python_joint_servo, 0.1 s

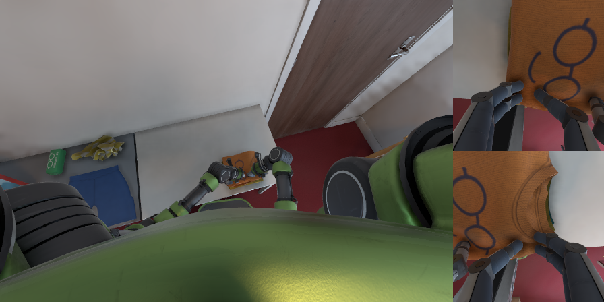R joints 11 -22 103 37 -95 69, 292 -195 74, 0 0 -100, 14 -99 0, 17, tips 0 -18 146, 12 17 146, -12 16 147. L joints -49 -13 94 27 -50 136, 278 -69 69, 0 0 -100, 14 -99 0, 17, tips 0 17 145, 12 -16 147, -12 -16 147. Torso joints 770. Base. Camera 87 -7 990, 36 -4 -93, -12 -99 0
right.servo_j([0.191, -0.382, 1.789, 0.652, -1.658, 1.210])
right.gripper.move(0.017)
right.move_thumb(0.000, -0.018, 0.146)
right.move_index(0.012, 0.017, 0.146)
right.move_middle(-0.012, 0.016, 0.147)
left.servo_j([-0.860, -0.219, 1.649, 0.472, -0.872, 2.372])
left.gripper.move(0.017)
left.move_thumb(0.000, 0.017, 0.145)
left.move_index(0.012, -0.016, 0.147)
left.move_middle(-0.012, -0.016, 0.147)
torso.move(0.770)
base.move(0.000, 0.000, 0.000)

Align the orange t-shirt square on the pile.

right.servo_j([0.192, -0.382, 1.784, 0.651, -1.654, 1.206])
right.move_index(0.012, 0.016, 0.146)
left.servo_j([-0.861, -0.220, 1.645, 0.474, -0.867, 2.369])
left.move_index(0.012, -0.017, 0.147)
